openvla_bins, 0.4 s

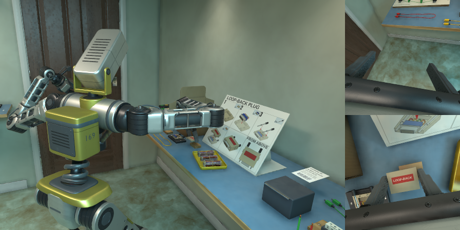R 112 124 1342, 27 87 41, 44 27 -85, 63. L -551 -133 1428, 45 40 80, 53 60 -59, 110. Camera 536, 3 -96 -28

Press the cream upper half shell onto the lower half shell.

79 116 164 128 128 128 123 128 128 128 128 128 128 255
